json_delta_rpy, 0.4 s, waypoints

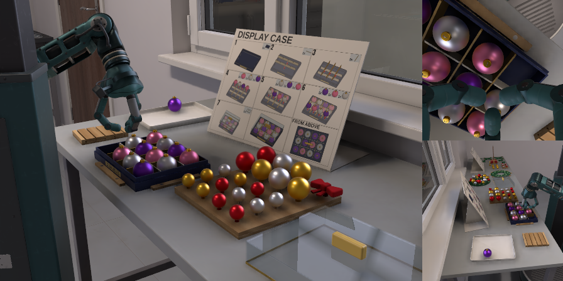R 76 -240 79, 2 0 -100, 81 58 1, 18, tips 0 -17 136, 15 9 137, -15 8 136. Base. Camera -1078 -404 449, 94 -3 -33, -4 -100 -3

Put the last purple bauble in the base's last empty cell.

{"arm": {"position": {"x": 154.4, "y": -40.5, "z": 0.3}, "rotation": {"roll": -0.3, "pitch": 0.1, "yaw": 19.0}, "index": {"index_x": 0.0, "index_y": 0.1, "index_z": -0.1}, "middle": {"middle_x": 0.5, "middle_y": -0.2, "middle_z": -0.1}}, "base": {"forward": 0.0, "left": 0.1, "turn_left": 0.0}}
